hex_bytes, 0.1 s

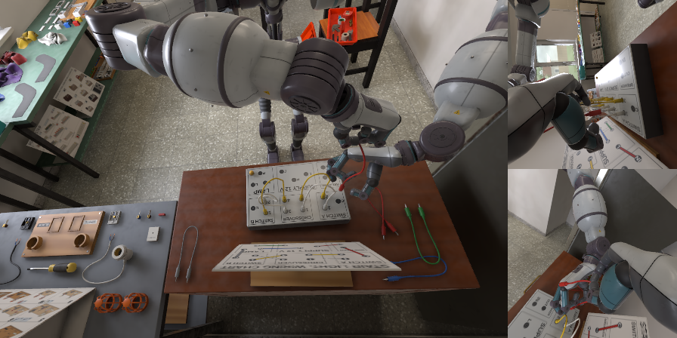R 166 469 308, 1 100 -1, 100 -1 3, 0, tips 25 49 133, 28 63 135, 9 56 78. L 149 643 279, -59 55 -59, 73 5 -68, 28, tips 24 -24 133, 25 -91 135, 9 -55 93. Base. Camera 799, -14 86 49, 99 16 0

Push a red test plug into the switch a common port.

800800800800800800FFF8008008008008008008008008008278007C4800800800C2A800800800800800800800800800800800800
